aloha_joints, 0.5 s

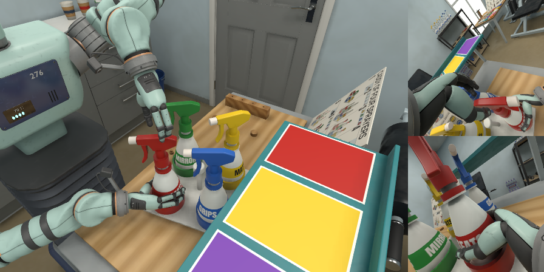R joints 34 23 -48 103 19 -26 110, 472 93 71, 2 97 -24, 100 -1 1, 66, tips 18 3 104, 22 81 105, 7 80 105. L joints 134 64 -105 119 104 -63 86, 474 82 282, -1 -1 -100, -95 30 1, 42, tips 15 -14 104, 19 -73 105, 6 -64 104. Torso joints 229. Base. Camera 792 -189 607, -44 61 -66, 82 57 -2
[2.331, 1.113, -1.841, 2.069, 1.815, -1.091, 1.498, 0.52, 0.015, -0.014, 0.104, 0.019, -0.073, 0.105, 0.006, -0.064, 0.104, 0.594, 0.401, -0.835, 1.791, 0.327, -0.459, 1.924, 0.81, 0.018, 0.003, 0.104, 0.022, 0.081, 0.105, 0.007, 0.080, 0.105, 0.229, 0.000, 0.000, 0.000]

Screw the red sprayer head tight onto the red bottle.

[2.653, 0.625, -2.189, 1.808, 2.403, -1.539, 2.611, 0.72, 0.013, -0.004, 0.104, 0.020, -0.075, 0.105, 0.006, -0.074, 0.105, 0.592, 0.398, -0.840, 1.775, 0.327, -0.449, 1.922, 0.63, 0.015, 0.037, 0.100, 0.019, 0.063, 0.106, 0.005, 0.063, 0.103, 0.228, 0.000, 0.000, 0.000]
